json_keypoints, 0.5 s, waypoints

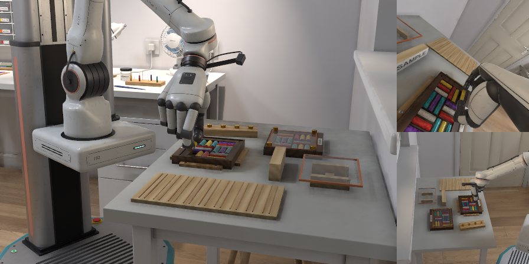R 557 -16 33, 0 1 -100, 50 -87 0, 20, tips 24 37 155, 24 95 157, 9 63 93, -14 60 83, -31 58 75. Base. Camera 1339 -787 377, -68 68 -27, 71 71 1
{"arm": {"points": [556.8, -17.0, 153.1, 547.0, 0.9, 33.2, 567.0, -33.7, 33.1], "thumb": [23.9, 37.4, 154.7], "index": [23.9, 94.8, 156.8], "middle": [9.3, 62.6, 92.7], "ring": [-14.1, 60.1, 82.8], "little": [-30.8, 58.4, 74.9]}, "base": [0.0, 0.0, 0.000]}

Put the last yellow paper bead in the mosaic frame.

{"arm": {"points": [558.1, -19.3, 137.6, 551.8, -7.8, 17.6, 564.3, -29.8, 17.5], "thumb": [23.6, 40.4, 153.8], "index": [24.0, 91.7, 155.7], "middle": [9.3, 62.3, 93.9], "ring": [-14.1, 60.2, 82.9], "little": [-30.0, 57.8, 76.2]}}
